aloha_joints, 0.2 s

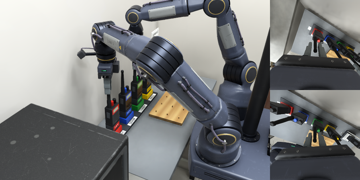R joints -54 42 -44 76 9 77 164, 490 -38 247, 0 0 -100, 51 -86 0, 22. L joints 20 31 48 84 -41 86 -124, 489 192 246, 0 0 -100, 39 -92 0, 22. Torso joints 540. Base. Camera 17 915 763, 38 -77 -52, -89 -45 1
[0.354, 0.543, 0.840, 1.460, -0.711, 1.501, -2.173, 0.20, -0.947, 0.738, -0.776, 1.328, 0.162, 1.348, 2.859, 0.20, 0.540, 0.000, 0.000, 0.000]

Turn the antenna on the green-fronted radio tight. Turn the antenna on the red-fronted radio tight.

[0.315, 0.521, 0.776, 1.462, -0.681, 1.482, -1.900, 0.20, -0.912, 0.715, -0.704, 1.329, 0.111, 1.346, 2.609, 0.20, 0.540, 0.000, 0.000, 0.000]
